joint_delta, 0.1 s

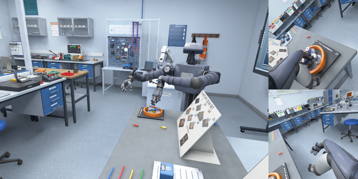R joints 20 65 -10 110 65 -50 70, 582 -332 149, 36 68 -64, 88 -47 0, 35, tips 15 22 124, 24 71 125, 6 72 125, -10 40 66, -21 39 60. L joints 89 0 -95 96 54 -99 111, 490 -92 69, 1 -1 -100, -96 -27 -1, 52, tips 15 -11 124, 24 -77 125, 7 -78 125, -10 -40 66, -21 -39 59. Torso joints 643. Base. Camera 1567 642 562, -71 -65 -28, -68 73 3

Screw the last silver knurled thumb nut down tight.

R503499498497501499498500t500500500i500501500m500501500r500500500l500500500 L498521499499499508486505t500501500i499493501m499496501r500500500l500500499 B500500500
